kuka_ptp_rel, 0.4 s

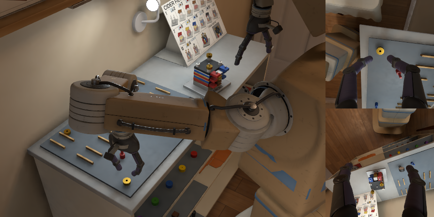R joints 132 10 -116 95 -69 38 83, 387 -134 267, 0 0 -100, 0 100 0, 126, tips 0 -74 146, 0 74 147. L joints 111 60 -128 113 -67 1 -7, 328 404 71, 0 0 -100, 84 54 0, 34, tips 0 26 146, 0 -25 147. Torso joints 502. Base. Camera -335 702 871, 66 -43 -62, -54 -84 0

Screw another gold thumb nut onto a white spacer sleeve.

R: PTP_REL {A1 -0.29, A2 0.15, A3 0.00, A4 0.31, A5 0.16, A6 -0.39, A7 0.21}
L: PTP_REL {A1 -11.14, A2 -0.13, A3 4.42, A4 -4.58, A5 3.48, A6 -4.91, A7 -3.64}
L: GRIP(34.1)
SET_torso({t1 2.2})
